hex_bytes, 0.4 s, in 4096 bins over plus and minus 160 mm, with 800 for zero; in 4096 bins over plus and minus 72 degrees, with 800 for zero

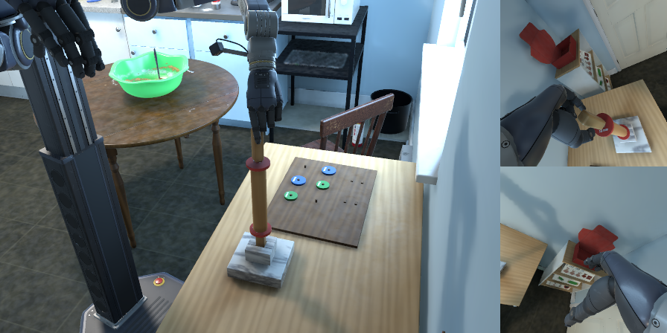R -264 215 605, 0 100 0, 84 0 -54, 96, tips 15 -12 123, 21 106 124, 4 106 125, -13 107 122, -28 104 102. L -3 514 896, 0 100 0, 0 0 100, 23, tips 15 -20 124, 15 -73 125, 6 -43 72, -10 -40 64, -22 -40 56. Base. Camera 933, -2 56 83, 100 4 0

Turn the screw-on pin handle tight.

7FA80280280080080000080080080080080080080080080080080080080080080080B8068097F3804498C3B80080080080080080080080A7FD80180181580C808813800800800
